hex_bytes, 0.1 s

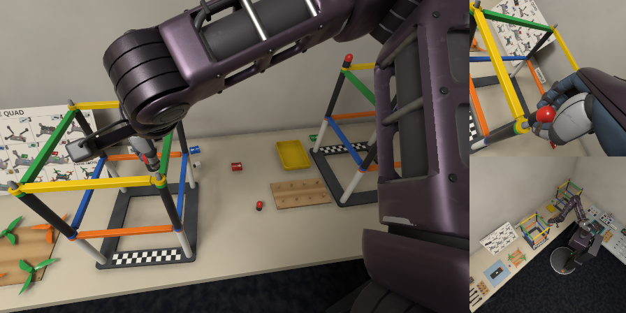R -139 279 256, 0 100 0, -61 0 79, 14, tips 12 24 104, 20 51 105, 5 52 105, -9 36 47, -18 35 43. Base. Head -23 47. Camera 1480, 0 73 68, 100 0 0

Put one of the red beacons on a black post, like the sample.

7F180682C800800800FE8800800800800800800800800800800800800800800800800800800800800
